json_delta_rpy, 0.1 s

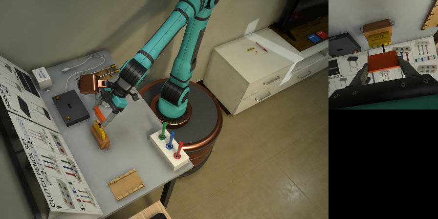R 590 206 173, 64 5 -77, -8 100 0, 78. Camera 827 902 1152, -39 -49 -78, -86 49 12

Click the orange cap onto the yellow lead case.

{"arm": {"position": {"x": 0.4, "y": -0.5, "z": -3.5}, "grip": 0.62}}
